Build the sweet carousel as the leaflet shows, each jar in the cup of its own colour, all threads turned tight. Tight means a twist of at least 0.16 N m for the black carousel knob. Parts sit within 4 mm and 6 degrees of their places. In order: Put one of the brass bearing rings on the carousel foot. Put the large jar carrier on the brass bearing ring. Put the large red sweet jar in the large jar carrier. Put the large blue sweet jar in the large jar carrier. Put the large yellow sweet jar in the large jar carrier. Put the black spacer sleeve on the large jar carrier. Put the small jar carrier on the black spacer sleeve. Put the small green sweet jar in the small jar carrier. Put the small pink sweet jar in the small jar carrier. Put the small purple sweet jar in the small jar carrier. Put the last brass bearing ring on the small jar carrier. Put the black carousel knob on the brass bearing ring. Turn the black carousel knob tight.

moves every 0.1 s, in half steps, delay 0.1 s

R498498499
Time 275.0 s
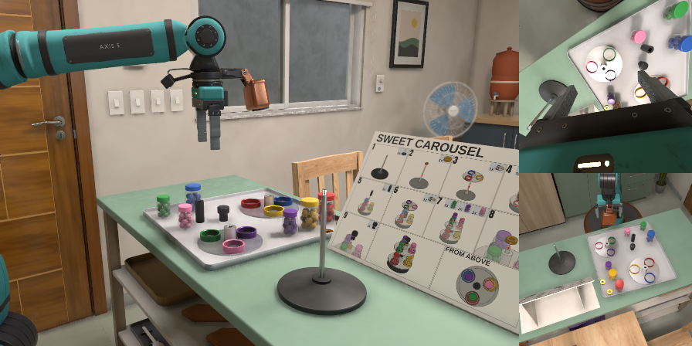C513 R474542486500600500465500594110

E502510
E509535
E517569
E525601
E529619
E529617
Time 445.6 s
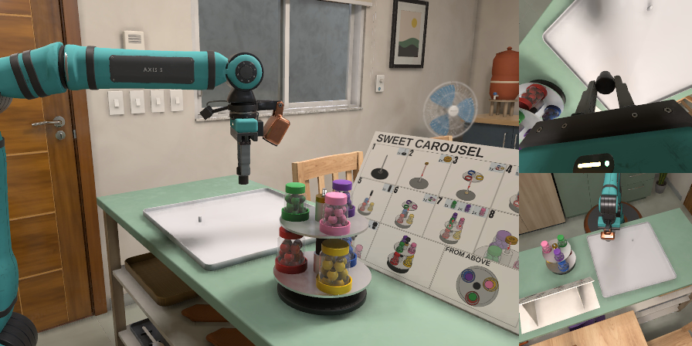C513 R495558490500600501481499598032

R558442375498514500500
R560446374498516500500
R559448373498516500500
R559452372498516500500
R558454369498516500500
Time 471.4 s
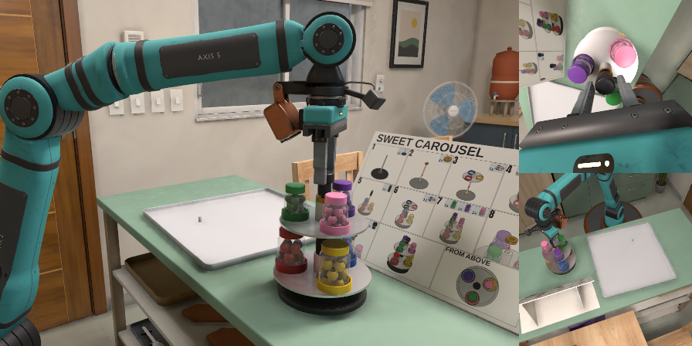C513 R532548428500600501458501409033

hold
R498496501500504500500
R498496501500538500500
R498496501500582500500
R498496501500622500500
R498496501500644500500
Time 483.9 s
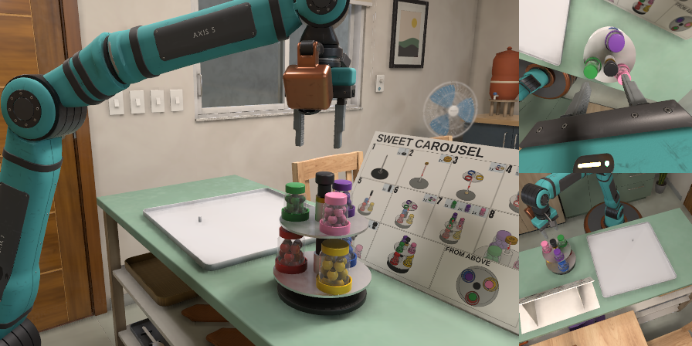C513 R528531428500600500594500467056

R447450510500452500500
R449460510500458500500
R453468508500466500500
R460476507500474500500
R468482505500482500500
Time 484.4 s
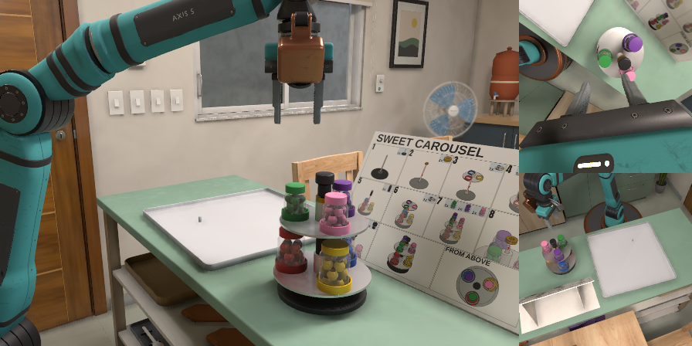C513 R518522430500600500600500497056

R478488504
R486492504500494500500
R490494504
hold
hold
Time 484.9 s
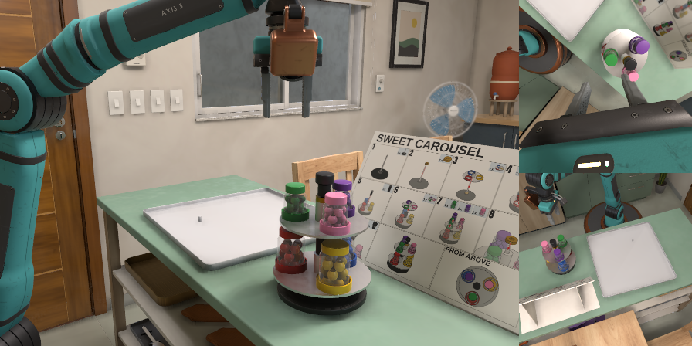C513 R515520431500600500600500505056

hold
hold
hold
hold
hold
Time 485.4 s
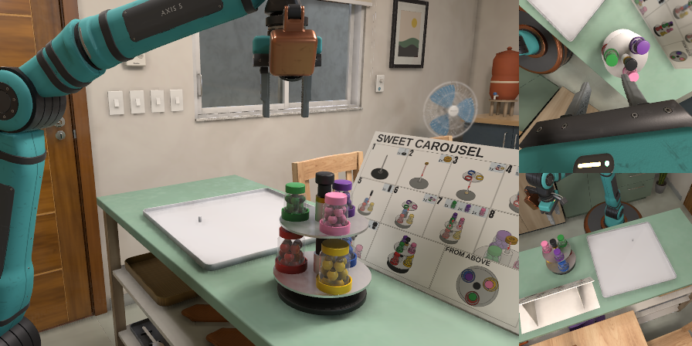C513 R514520431500600500600500506056

hold
hold
hold
hold
hold
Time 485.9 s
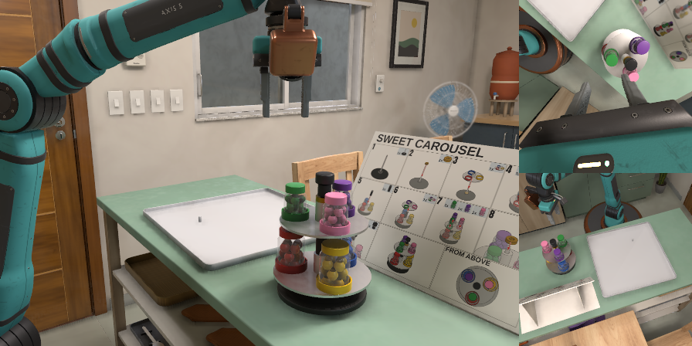C513 R514520431500600500600500506056

done
